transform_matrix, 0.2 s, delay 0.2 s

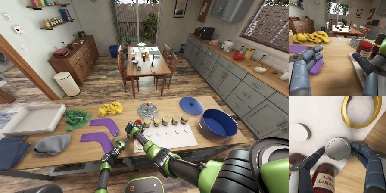R 514 1 896, -1 1 -100, -51 86 1, 69, tips 0 -43 146, 12 42 147, -12 43 146. L 513 148 977, 99 -11 -13, -11 -99 0, 76, tips 0 47 145, 12 -46 147, -12 -46 146. Base. Camera 113 -8 1834, 70 -8 -71, -11 -99 0
right matrix: -0.858 -0.513 -0.005 0.514 -0.513 0.858 0.008 0.001 0.001 0.010 -1.000 0.896; gripper: 0.069; thumb: 0.000 -0.043 0.146; index: 0.012 0.042 0.147; middle: -0.012 0.043 0.146
left matrix: 0.124 -0.111 0.986 0.513 -0.014 -0.994 -0.110 0.148 0.992 0.000 -0.125 0.977; gripper: 0.076; thumb: 0.000 0.047 0.145; index: 0.012 -0.046 0.147; middle: -0.012 -0.046 0.146
base: 0.000 0.000 0.000

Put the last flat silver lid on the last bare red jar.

right matrix: -0.858 -0.513 -0.006 0.514 -0.513 0.858 0.009 0.001 0.000 0.010 -1.000 0.896; gripper: 0.046; thumb: 0.000 -0.036 0.146; index: 0.012 0.036 0.147; middle: -0.012 0.036 0.147
left matrix: 0.124 -0.111 0.986 0.513 -0.013 -0.994 -0.110 0.148 0.992 0.001 -0.125 0.977; thumb: 0.000 0.048 0.145; index: 0.012 -0.046 0.146
